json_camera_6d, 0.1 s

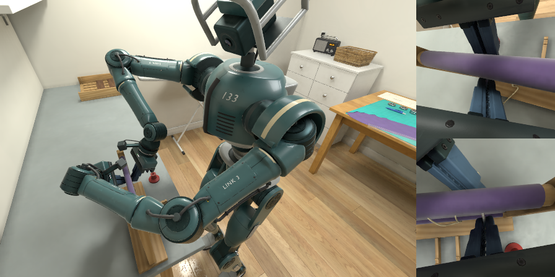R -275 144 730, -47 80 37, -57 -60 56, 3. L -310 152 701, 10 22 97, 37 90 -24, 2. Base. Camera 685, 3 -80 -60
{"right": {"position": [-0.275, 0.144, 0.730], "rotation": [-0.674, -0.055, -0.737, -0.567, -0.602, 0.563], "gripper": 0.003}, "left": {"position": [-0.310, 0.152, 0.701], "rotation": [0.922, -0.386, -0.013, 0.372, 0.897, -0.239], "gripper": 0.002}, "base": [0.000, 0.000, 0.000]}

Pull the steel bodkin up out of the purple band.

{"right": {"position": [-0.275, 0.144, 0.730], "rotation": [-0.674, -0.055, -0.736, -0.565, -0.603, 0.563], "gripper": 0.000}, "left": {"position": [-0.310, 0.152, 0.701], "rotation": [0.922, -0.386, -0.013, 0.372, 0.897, -0.239], "gripper": 0.017}, "base": [0.000, 0.000, 0.000]}
